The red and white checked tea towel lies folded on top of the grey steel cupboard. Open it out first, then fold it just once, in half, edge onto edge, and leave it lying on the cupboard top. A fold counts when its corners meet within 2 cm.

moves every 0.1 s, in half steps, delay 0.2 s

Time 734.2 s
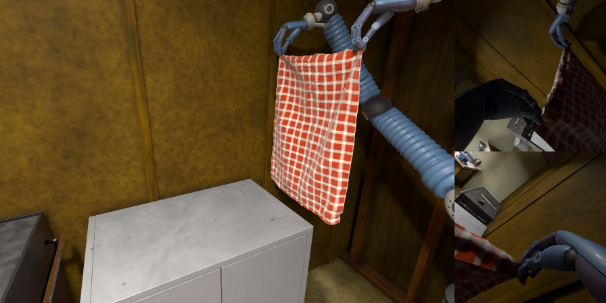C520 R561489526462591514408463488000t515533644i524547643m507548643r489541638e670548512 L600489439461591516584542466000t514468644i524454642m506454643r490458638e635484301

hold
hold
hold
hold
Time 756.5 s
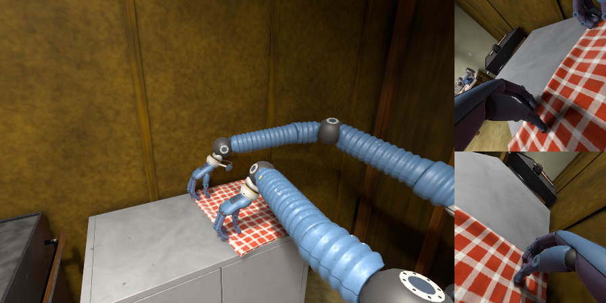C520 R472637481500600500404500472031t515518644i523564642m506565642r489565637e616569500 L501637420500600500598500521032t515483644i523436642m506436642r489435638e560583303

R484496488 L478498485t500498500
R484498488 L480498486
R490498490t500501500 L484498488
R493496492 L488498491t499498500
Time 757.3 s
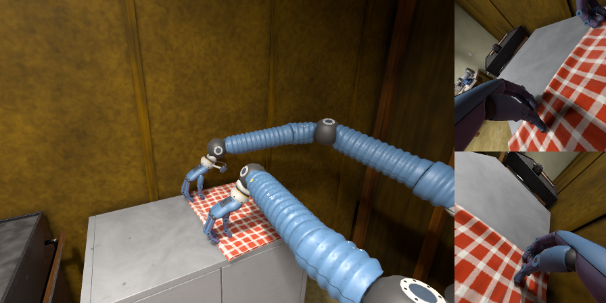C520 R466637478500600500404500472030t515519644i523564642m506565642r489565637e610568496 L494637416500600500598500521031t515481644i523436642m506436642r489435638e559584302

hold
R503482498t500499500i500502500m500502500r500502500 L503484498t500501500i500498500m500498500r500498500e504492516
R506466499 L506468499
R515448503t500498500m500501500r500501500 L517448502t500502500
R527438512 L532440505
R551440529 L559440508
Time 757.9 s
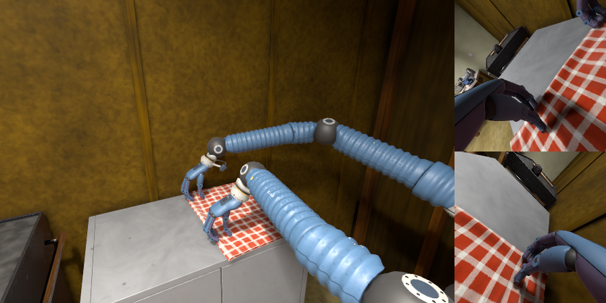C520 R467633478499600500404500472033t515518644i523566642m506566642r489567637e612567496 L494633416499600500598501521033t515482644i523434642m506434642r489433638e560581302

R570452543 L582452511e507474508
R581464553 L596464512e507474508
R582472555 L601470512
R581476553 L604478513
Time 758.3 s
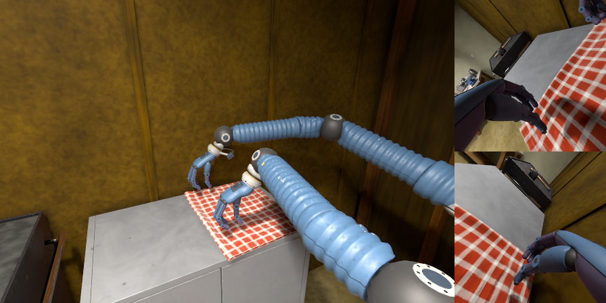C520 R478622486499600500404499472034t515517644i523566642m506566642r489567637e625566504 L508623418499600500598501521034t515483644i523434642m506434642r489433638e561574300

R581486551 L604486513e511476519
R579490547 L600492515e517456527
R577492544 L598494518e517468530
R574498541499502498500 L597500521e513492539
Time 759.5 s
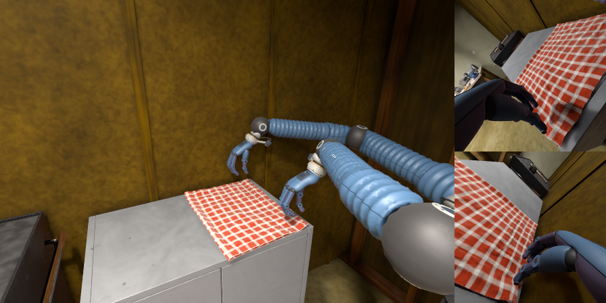C520 R518621511501600500403501476034t515517644i523566642m506566642r489567637e660583520 L560622430501600500598499521034t515483644i523434642m506434642r489433638e567560310

L502496499
R503496498
hold
R504498500
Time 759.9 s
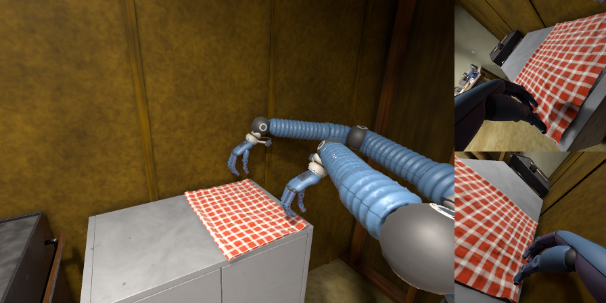C520 R518621511502600500403502476034t515517644i523566642m506566642r489567637e661583520 L560623430501600500598499521034t515483644i523434642m506434642r489433638e567561311

R508504502501498502500 L503504498
R514514508 L505512502498500501500
R520530514499496503500 L509526504499500503500
R521540516499496503500 L510536506
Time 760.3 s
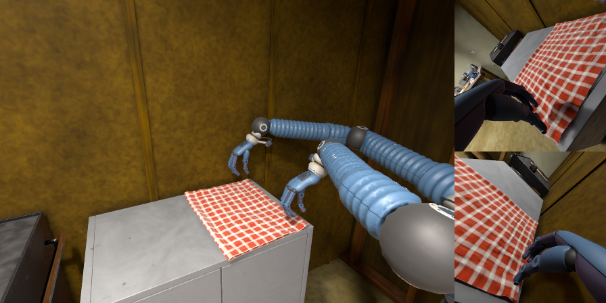C520 R519623512501600501403501475034t515517644i523566642m506566642r489567637e662585521 L561624430501600500598499521034t515483644i523434642m506434642r489433638e567561312

R516544512499496503500 L508540502
R510538506 L504534500
R507528501 L503526498
R505518497 L503520498e503512517
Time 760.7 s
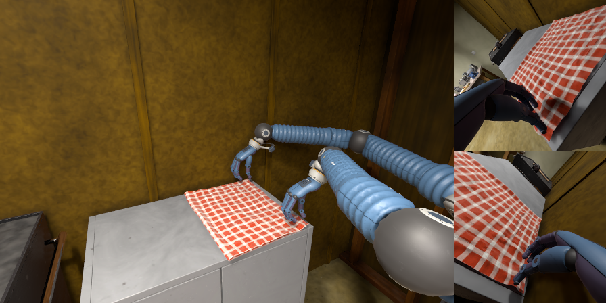C520 R522631515500600500404500473034t515517644i523566642m506566642r489567637e666589521 L562631431500600500598500521034t515483644i523434642m506434642r489433638e567565313

R503514498 L503516498
R502512499 L503512498
L501508497
hold
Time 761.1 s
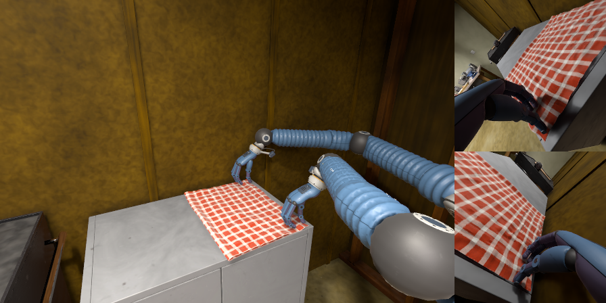C520 R523637515500600500404500473034t515517644i523566642m506566642r489567637e667590522 L562636431500600500598500521034t515483644i523434642m506434642r489433638e566567314

hold
R503502498 L502500499499500503500
hold
hold
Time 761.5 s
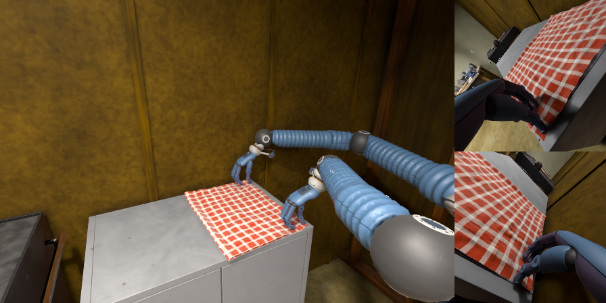C520 R522637515500600500404500473034t515517644i523566642m506566642r489567637e666590522 L562637431500600500598500521035t515484644i523434642m506434642r489433638e566567314

R502500499t500503500i500497500m500496500r500496500 L503500496500500500500t500496500i500503500m500503500r500504500
R502498499t500505500i500495500m500495500r500495500 L503498496t500495500i500505500m500505500r500506500
Ri500495500m500495500r500495500 Lt500495500i500505500r500506500
Rt500505500i500495500m500495500r500495500 L502498499500500500500t500495500i500505500m500505500r500506500
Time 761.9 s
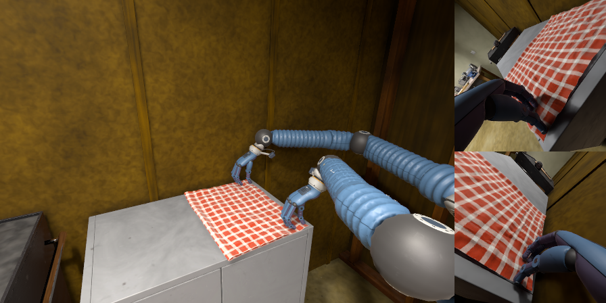C520 R523637515500600500404500472033t515517644i523565642m506565642r489566637e666590522 L562637431500600500598500521034t515483644i523435642m506435642r489434638e566567314

R503498496500500500500t500505500i500495500m500495500r500495500 Lt500495500i500505500m500505500r500506500
Rt500505500i500495500m500495500r500495500 L501500497501500497500t500495500i500505500m500505500r500506500
R501498497502500499500t500505500i500495500m500495500r500495500 Lt501495500i500505500m500505500r500506500
Rt500505500i500495500m500495500r500495500 Lt501495500i500505500m500505500r500506500
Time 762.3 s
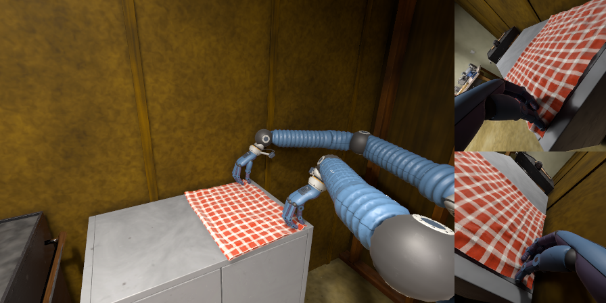C520 R523637515500600500404500473021t514522644i523558642m506558642r489558637e666590522 L562637432500600500598500521022t514478644i523441642m506441642r489443638e566567314

Rt500505500i500494500m500495500r500495500 Lt500495500i500505500m500505500r500506499
R503498498499500498500t501505500i500494500m500495500r500495500 L502498499499500498500t500495500i500505500m500505500r500506499
Rt501505500i499494500m500495500r500495500 Lt500495500i500506500m500505500r500506500
Rt501505500i499494500m500495500r500495500 Lt500495500i499506500m500505500r500505500
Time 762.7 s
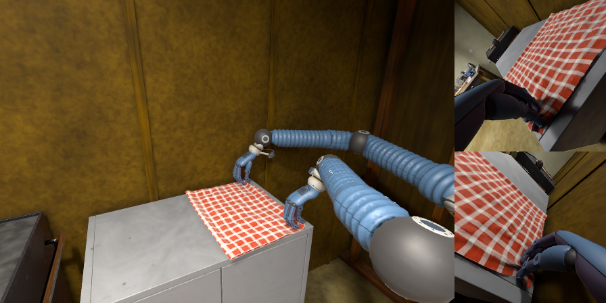C520 R522637515501600501404501473009t514526644i524551643m506551642r489551638e666590522 L562637431502600500598498521009t515473644i523448642m506449642r489452637e566568313

Rt500505500i500494500m500495500r500495500 Li499506500m500505500
Ri500494500m500494500r500495500 Lt500496500i500506500m500505500
Rt500505499i500496499 Lm500505499
Rt501505500i499497498m500498498 L503500496t501497500i499503498m499502499
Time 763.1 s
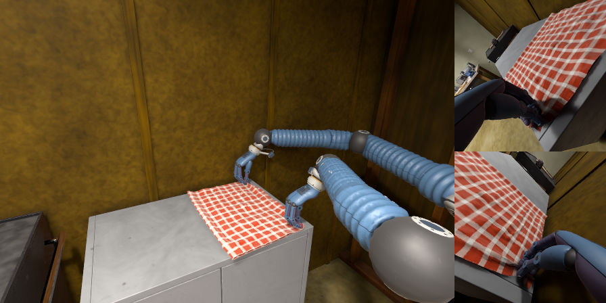C520 R522637515502600500404502473002t515528644i523545643m506546643r489545638e666589522 L562637431502600500598498521001t514470644i523454643m506454642r489457637e566568313

Rt501511500i498494497m500497498 Lt501490499i498505497m499503498
Rt501517499i497492496m499495497 Lt501485499i497507496m499504498
Lt502484499i497508496m500504498
Lt502485499
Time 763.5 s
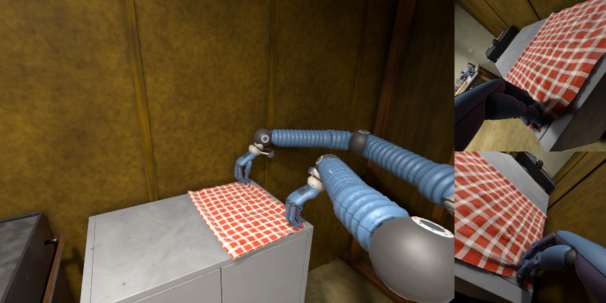C520 R523637515502600500404502473000t514529644i524543643m506545643r489542638e666589522 L562637431502600500598498521000t514470644i523456643m506456642r489458637e566568313

hold
R501494497 L501494497
R503480496 L501482497
R502462495e490498499 L500464496
R500442491504500503500 L498444492
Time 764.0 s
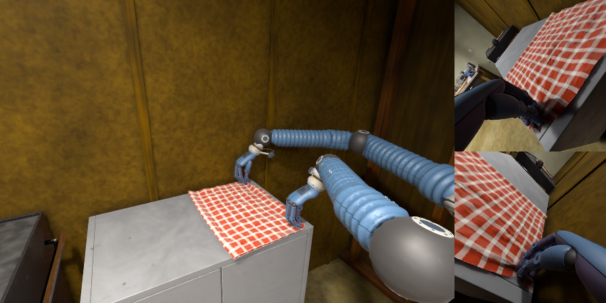C520 R522636515502600500404502473000t514530644i523543643m505545643r489542638e666589521 L562636431502600500598498521000t514469644i523456643m506456642r489458637e566568313

R492434486506500503500 L490434487501500502500t502485499e507472496
R480432481513500507500 L478434485e507468492
R472444479517502509500 L470444483499502503500
R474462482514502508500 L473462485499504503500
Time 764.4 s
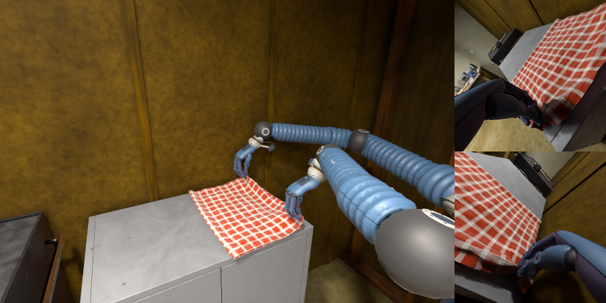C520 R521625514500600503404501473000t514530644i523543643m505545643r489542638e665588521 L560626430502600500598498521000t514469644i523456643m506456642r489458637e567563311

R481476487510502506500 L483478491499502503500
L493488495
hold
R503494498501500502500
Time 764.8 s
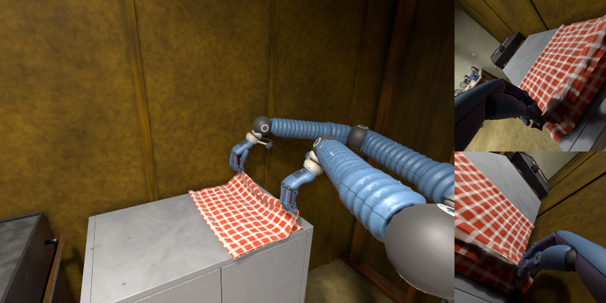C520 R515619511495599513403499474000t514530644i523543643m505545643r489542638e661583520 L555619428500600500598500519000t514469644i523456643m506456642r489458637e567559308

hold
hold
hold
R492486493 L492486493501502502500
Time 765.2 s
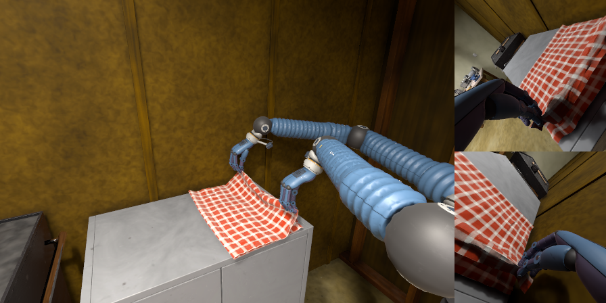C520 R515619511494599513403498474000t514530644i523543643m505545643r489542638e661583520 L555619428500600499598500520000t514469644i523456643m506456642r489458637e567559308

R480470488501500502500 L479472487
R460450479505500504500 L461450476500502500500
R446434473507502505500e444454479 L446436469500504500500
R433426467507502505500 L434426464501504502500e503472473
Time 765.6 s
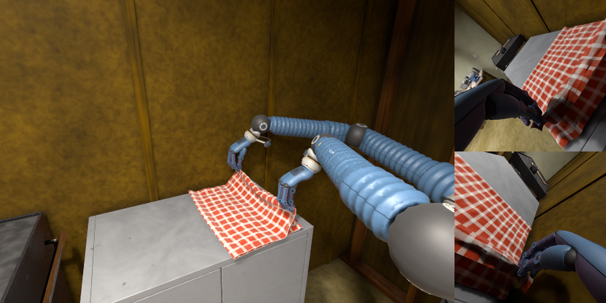C520 R511614510493599514404497474000t514530644i523543643m505545643r489542638e657578519 L550614425499600499598501518000t514469644i523456643m506456642r489458637e566557304

R427426463506502506500 L427426461500506504500
R424428463505502509500 L423426461500506504500
R422432464505502509500 L422434459500506504500
R418436461503502510500 L419438458500506504500
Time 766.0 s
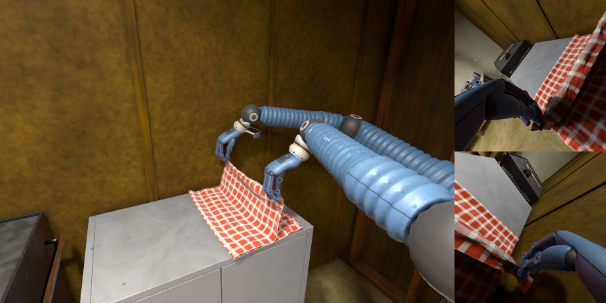C520 R497601504490598518403495475000t514530644i523543643m505545643r489542638e647568514 L536601419498600499599502515000t514469644i523456643m506456642r489458637e567552298

R416438458503502510500 L416438458500506504500e502488478
R416440458503502510500 L416440458498508505500e502490483
R416440458501502511500 L415440456499508507500e501492486
R415446456500502512500 L414448457499508507500e499498487
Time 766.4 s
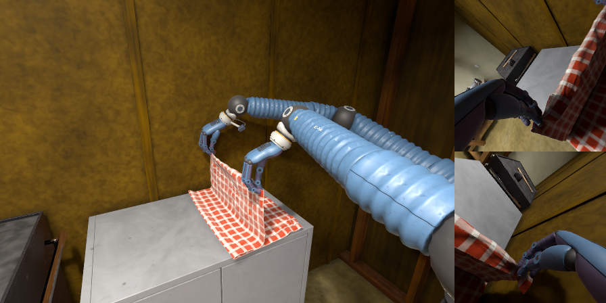C520 R476587495484597521403489477000t514530644i523543643m505545643r489542638e628555502 L516587409495600499599505509000t514469644i523456643m506456642r489458637e567548289

R413456455501502513500 L410456454499506507500e497504490
R412470453501502513500 L411472456499506507500e493514492
R413486455502500515500 L413486455502506508500e489520492
R416496458502500515500 L415496456502506508500e487524493
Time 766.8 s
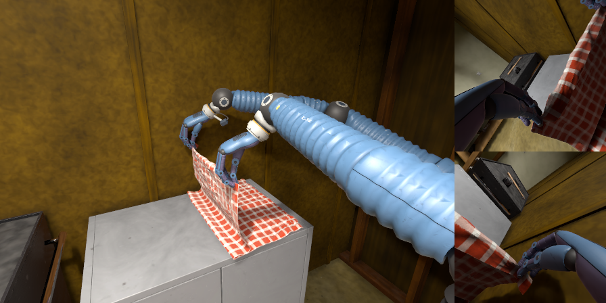C520 R459578487478595520404482478000t514530644i523543643m505545643r489542638e617550492 L499578401491600499599509505000t514469644i523456643m506456642r489458637e567546285

R423498461499498514500 L419498458500504509500e489524497
R436504465499498514500 L435504466499504507500e490524503
R458512478499498510500 L457510476
R507512501500500500500 L506514499500500500500
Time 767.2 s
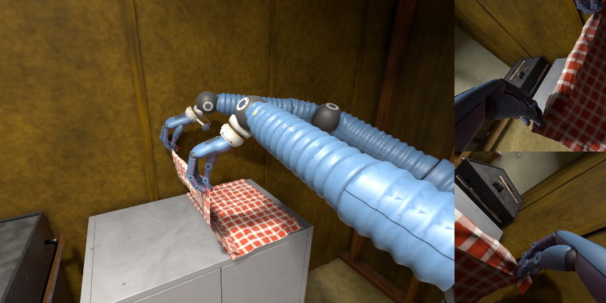C520 R440579478468593520407472477000t514530644i523543643m505545643r489542638e600551480 L479579392486599499599514501000t514469644i523456643m506456642r489458637e565550281

R555510524502500492500 L557514523500498496500
R585510537504500486500 L585514537501496493500e501502522
R587514536503500485500 L588516538501494493500e502502524
R583524533503500485500 L584524535501494493500e500508525
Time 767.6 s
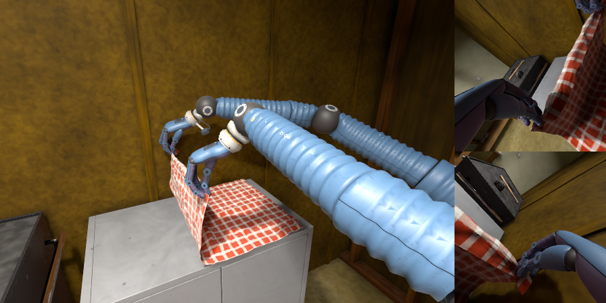C520 R447583482472594521406477477000t514530644i523543643m505545643r489542638e606551485 L486583396488599499599512502000t514469644i523456643m506456642r489458637e564551282

R580534533501498486500 L581536534501494493500e499512531
R581544534499498487500 L581542534501492493500e498516533
R582544536500498488500 L581544534501490493500e497520536
R583548534501498490500 L581548535501490493500e498520538
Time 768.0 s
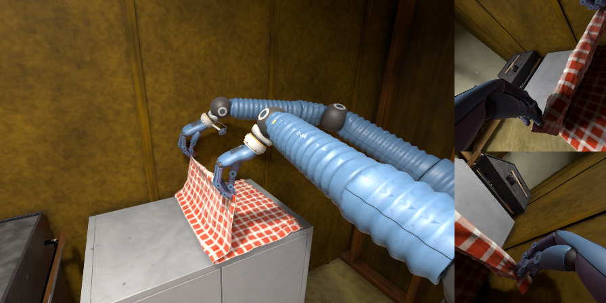C520 R464590489480596521404486476000t514530644i523543643m505545643r489542638e619554496 L504590404493600499599507507000t514469644i523456643m506456642r489458637e565551285

R579550531501498490500 L580552533501492493500e498522540
R571548529500498491500 L571548529500492496500e498522538
R562544525500498491500 L561546523500492496500e498522538
R556542521 L557544523500494496500
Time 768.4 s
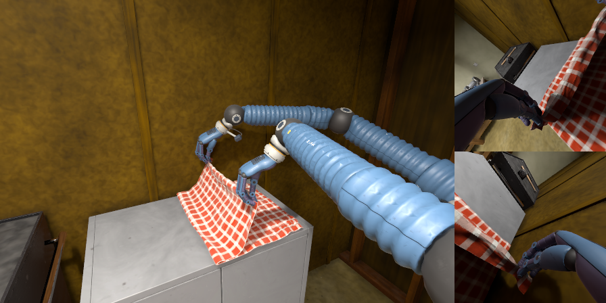C520 R481601497486597522404492474000t514530644i523543643m505545643r489542638e632560505 L520601411497600499599503514000t514469644i523456643m506456642r489458637e564554290

R553542521499500494500 L556544521500496496500
R554544522499500494500e530542524 L553544521501496497500
R552544523499498494500 L553546521501496497500
R551546522499498494500 L550548520501496497500
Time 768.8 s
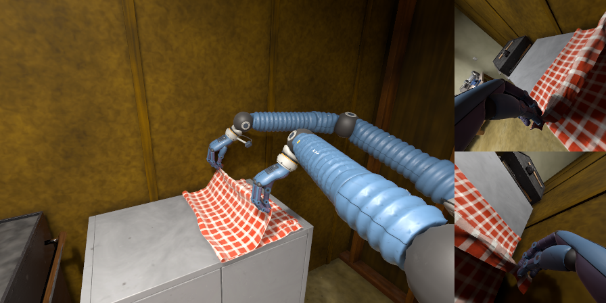C520 R491610501490597521404496474000t514530644i523543643m505545643r489542638e639565510 L530610416499600499599501517000t514469644i523456643m506456642r489458637e564557294

R549544518 L548546519501496497500e500528537
R540538514498500497500 L541538516e503518533
R529528511 L531526510499498498500e501520527
R516510505 L515510503e501514518
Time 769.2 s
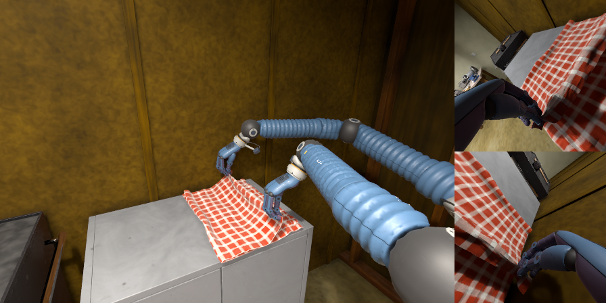C520 R502622506493598520404499473000t514530644i523543643m505545643r489542638e649575516 L541622421501600500598499520000t514469644i523456643m506456642r489458637e563562300

R508502498501498497500 L506504499
hold
R501494497500500500500
hold
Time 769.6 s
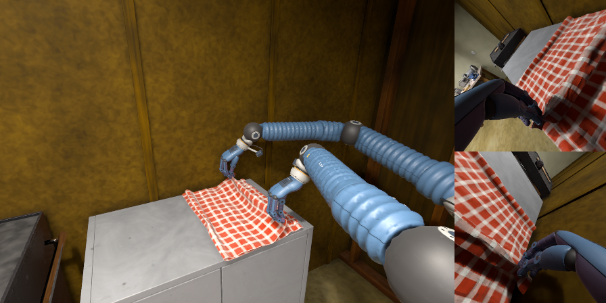C520 R504624507494598520404500472000t514530644i523543643m505545643r489542638e651576517 L543624422502600499598499521000t514469644i523456643m506456642r489458637e563563301

hold
R503496498
hold
L503496498
hold
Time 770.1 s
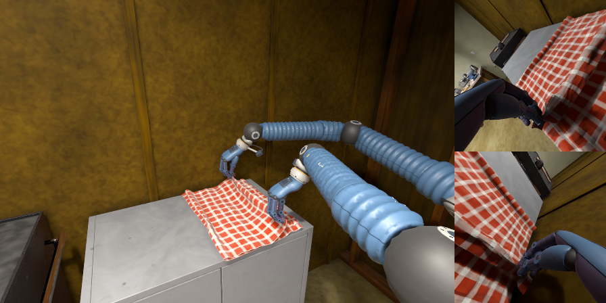C520 R504624507494598520404500472000t514530644i523543643m505545643r489542638e651576517 L543624422502600499598499521000t514469644i523456643m506456642r489458637e563563301

hold
R510500501 L509502500
R519504505 L515506503
R526508510503500501500 L522510506
R528508514 L523512508
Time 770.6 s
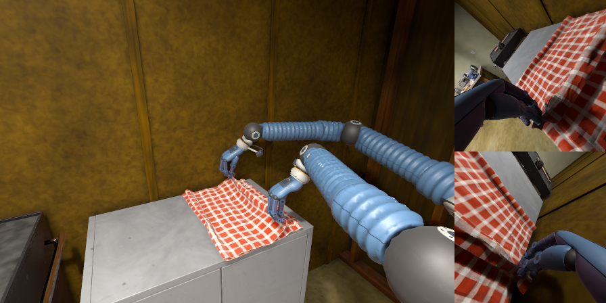C520 R504624508494598520404500472000t514530644i523543643m505545643r489542638e651576517 L544624422502600499598498521000t514469644i523456643m506456642r489458637e563563302

R528510514 L525512507
R529510511 L525512507
R526510510 L522510506
R523506508 L518508504
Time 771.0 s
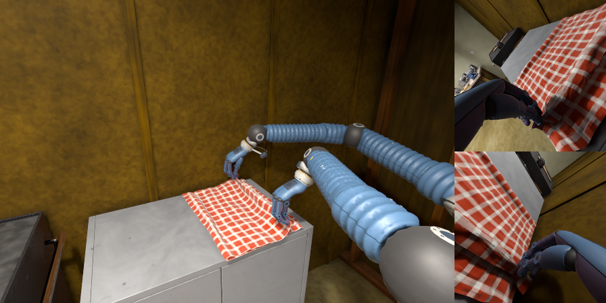C520 R509627511494598521404500472000t514530644i523543643m505545643r489542638e656581519 L548628424502600499598499521000t514469644i523456643m506456642r489458637e564565304

R514502504 L513502502
hold
hold
R503496496503500501500
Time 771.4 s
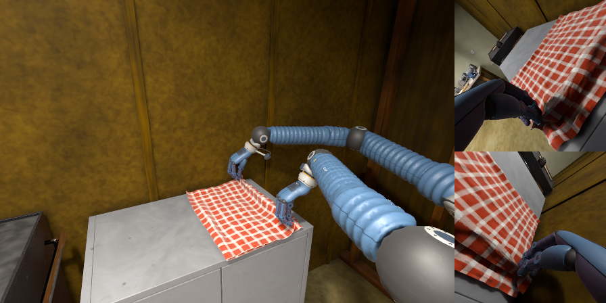C520 R513629513494598521404500472000t514530644i523543643m505545643r489542638e660584520 L552630425502600499598499521000t514469644i523456643m506456642r489458637e564566306

hold
hold
R502494499
hold
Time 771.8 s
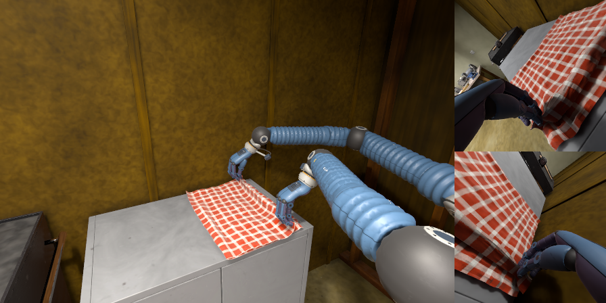C520 R513629512494597522404500472000t514530644i523543643m505545643r489542638e660584520 L551630425502600499598499521000t514469644i523456643m506456642r489458637e564566306

hold
R502494499
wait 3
R501500497 L500504496
R498508497 L497510495e501506511
R497512495 L494514494
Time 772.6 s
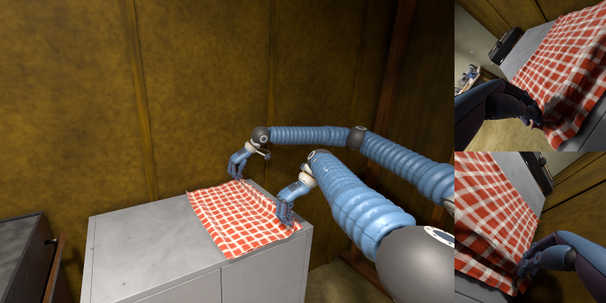C520 R513629513494597522404500472000t514530644i523543643m505545643r489542638e660584520 L551630425502600499598499521000t514469644i523456643m506456642r489458637e564567306

R497512495 L494512494
R497512495 L497512495
R495510496 L497510495
R498504497 L498506497
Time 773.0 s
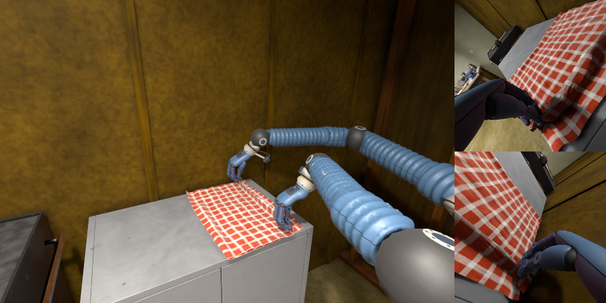C520 R512633512494597522404500472000t514530644i523543643m505545643r489542638e660584520 L550633424502600499598498521000t514469644i523456643m506456642r489458637e563567305

hold
hold
hold
Rt501512499i498495497m500496497r500502500 Lt502488500i499506497m500502498r500498501
Rt501503501i500505499m501506499r500511501 Lt501498501i500495499m500493499r500490501
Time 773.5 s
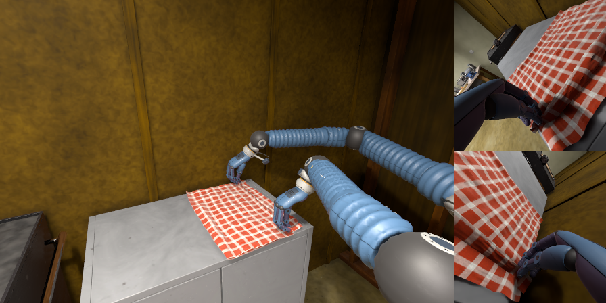C520 R512634512494597522404500472000t514530644i523543643m505545643r489542638e659584520 L549635424502600499598498521000t514469644i523456643m506456643r489458637e563568305

Rt501492501i501517500m501514499r500516500 Lt501509501i500484500m500486499r500483501
Rt501487500i501519499m500517499r500519500 Lt501514500i500482500m500485499r501480500
Rt500487500i500515500m500513500 Lt500513499i500486500m500487500
Rt500494500m500506500r500507500 Lm500493501r500494499
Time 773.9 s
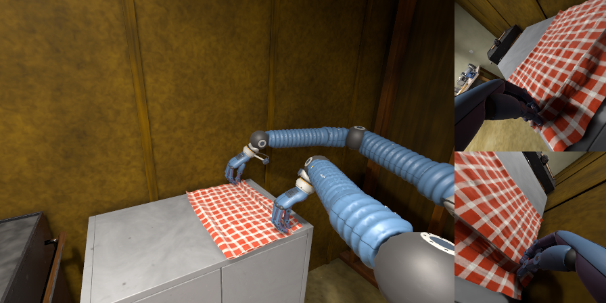C520 R511634512494597522404500472013t515527645i524555642m506556642r489556638e659584520 L549635424502600499598498521013t515473645i523445642m506445641r489444638e563568305

Rt500498500 Lt500502500
hold
hold
hold
hold
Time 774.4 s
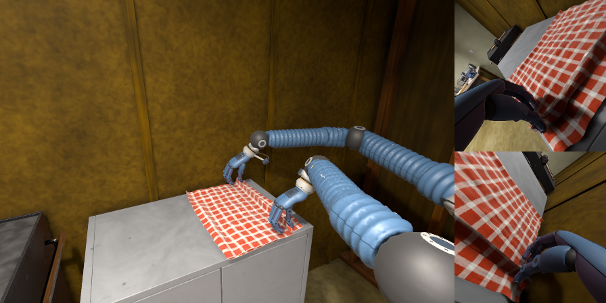C520 R512634512494597522404500472032t515518645i523565642m506565642r489566638e659584520 L549635424502600499598499521032t515482644i523435642m506435642r489435637e563568305

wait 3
R503484496 L503486496
R504472495 L503474496
R504460495 L502460499
R505452493 L502452499
R503440489497500499500e489490497 L501440497501502502500e509478508
R501432486497502499500 L500432496501504502500e511468503
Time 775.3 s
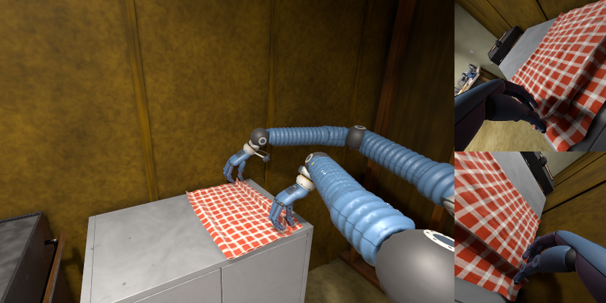C520 R512630512494597522404500472032t515518645i523565642m506565642r489566638e659583520 L549631424502600499598499521032t515482644i523435642m506435642r489435637e563567305

R501432481495504498500 L500428496501506502500e511468503
R500432479495504498500 L498432497501508502500e510472501
R499446482495504498500 L498446497499508503500e508480502
R499462487 L500464496
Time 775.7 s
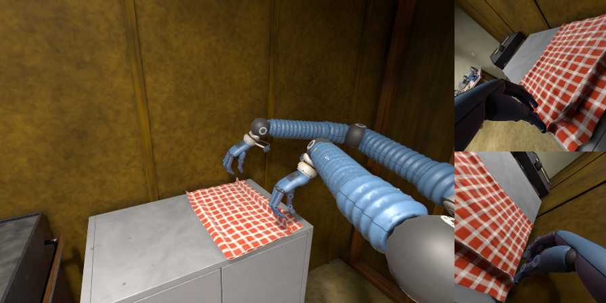C520 R512616509495598519403500474032t515518645i523565642m506565642r489566638e657579519 L549616424500600500598500517032t515482644i523435642m506435642r489435637e566558302

R501480493497502499500 L501480497500502500500
hold
hold
hold
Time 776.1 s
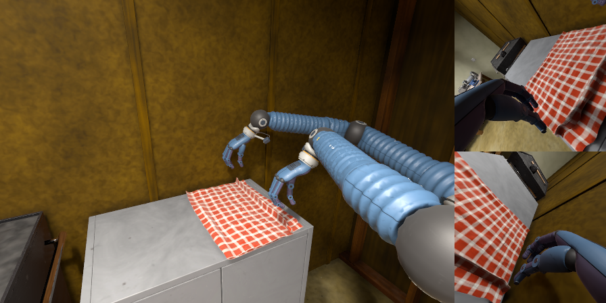C520 R511610506496599517403500476032t515518645i523565642m506565642r489566638e656577518 L548610424500600500599500514032t515482644i523435642m506435642r489435637e566556302

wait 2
R507508505500498500500 L504508500500496500500
R511524515499496498500 L508524502502490499500
R515548523497492495500 L512548505501484497500
R515562526497490495500 L513562507501482497500
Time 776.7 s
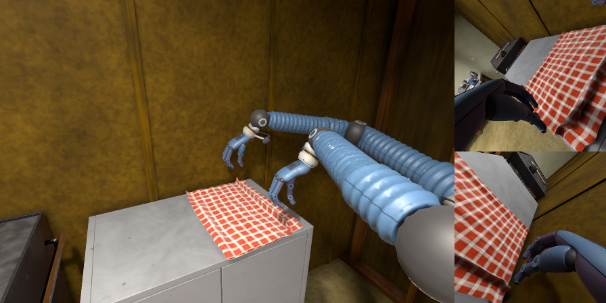C520 R512611507496599517403500475032t515518645i523565642m506565642r489566638e656577518 L548611424500600500599500515032t515482644i523435642m506435642r489434637e566556302

R512564521498494497500 L509566504501486497500e496540530
R509556511499496498500 L507558501499492498500e497536523
R505544502 L505546497e498526517
R505534497 L505538497
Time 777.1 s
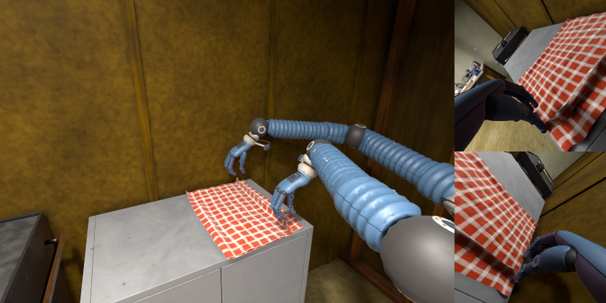C520 R514625512498599514405503470032t515518645i523565642m506565642r489566638e659582520 L550625425502600500596498527032t515482644i523435642m506435642r489434637e565564307

R503526498 L501528497
R503522498 L502524499
R502512499 L502514499
hold
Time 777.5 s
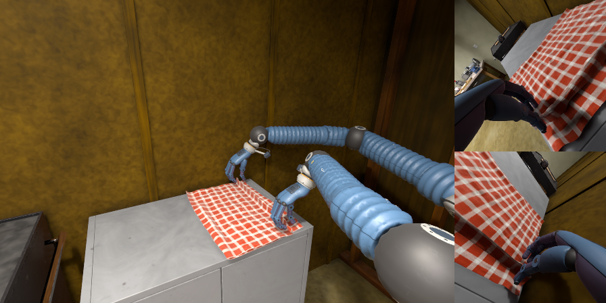C520 R515632513498599514405503469032t515518645i523565642m506565642r489566638e659584520 L551633425502600500596498527032t515482644i523435642m506435642r489435637e564567307

hold
R503494496
hold
hold
Rt500501500i500499500m500498500r500498500 Lt500498500i500501500m500502500r500501500
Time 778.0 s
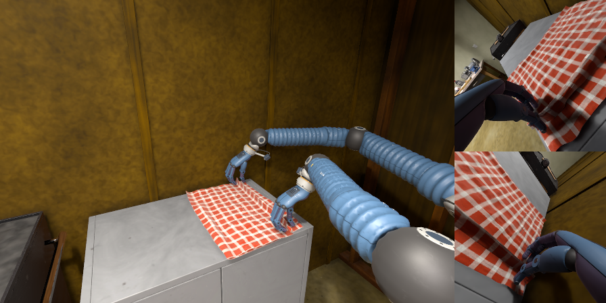C520 R515634513498599514405503469032t515518645i523565642m506565642r489566638e659584520 L551635425502600500596498527032t515482644i523435642m506435642r489435637e564568308

Rt500505500i500495500m500495500r500494500 Lt500495500i500504500m500505500r500505500
Rm500495500 Lt500495500i500504500m500505500
Rt500505500i500495500m500495500r500494500 Lt500495500i500505500m500506500r500505500
Rt500504500i500495500m500495500r500494500 Lt500495500i500505500m500506500r500505500
Rt500504500i500495500m500495500r500494500 Lt500495500i500505500m500506500r500505500
